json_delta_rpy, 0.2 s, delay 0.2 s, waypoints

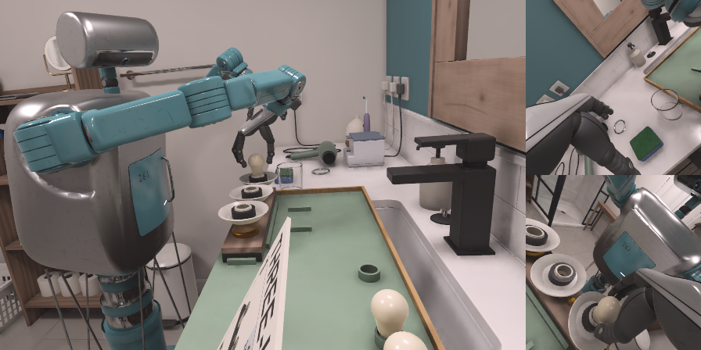R 425 54 149, 0 1 -100, -98 -19 0, 52, tips 15 13 124, 24 80 126, 6 81 126. L 428 333 226, 0 0 -100, -100 0 0, 96, tips 15 12 123, 21 -106 124, 4 -106 125. Base. Camera 567 -836 368, -14 95 -28, 99 11 -9

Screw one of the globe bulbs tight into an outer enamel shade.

{"right": {"position": {"x": 0.3, "y": 0.0, "z": 0.0}, "rotation": {"roll": -0.1, "pitch": -0.2, "yaw": -29.8}, "grip": 0.26, "thumb": {"thumb_x": 0.1, "thumb_y": 8.5, "thumb_z": 0.0}, "index": {"index_x": 0.0, "index_y": -10.3, "index_z": 0.0}, "middle": {"middle_x": 0.0, "middle_y": -11.0, "middle_z": 0.0}}, "left": {"position": {"x": -0.4, "y": -0.3, "z": 0.7}}, "base": {"forward": 0.0, "left": 0.3, "turn_left": 0.0}}
